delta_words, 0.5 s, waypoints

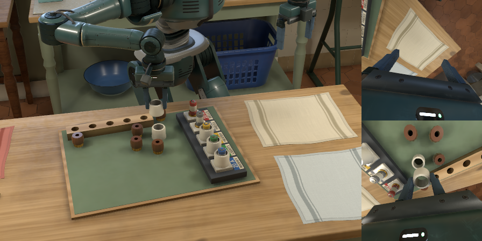R -93 916 1429, 0 100 0, -100 0 1, 41. L 333 777 1565, 0 100 0, 81 0 59, 110. Base. Camera 1849, -1 56 83, 100 2 0

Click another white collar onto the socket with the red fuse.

R right 111 up 21 away 41 tipaway 0 close 10 L right 0 B500500500
